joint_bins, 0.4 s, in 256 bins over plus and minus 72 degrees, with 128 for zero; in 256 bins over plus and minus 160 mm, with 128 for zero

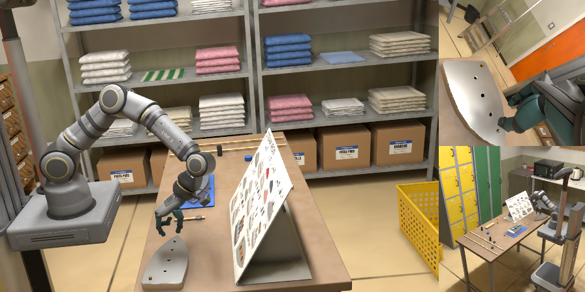R joints -7 45 -36 90 7 86 135, 379 -166 83, -2 12 -99, -98 -19 0, 17, tips 13 19 105, 13 60 106, 5 37 62. Torso joints 576. Base. Camera 539 -1214 728, 0 93 -36, 100 -3 -9

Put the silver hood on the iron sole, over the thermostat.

135 133 128 123 134 131 130 52 128 128 128 128 128 128 128 128 128 128 128 128 128
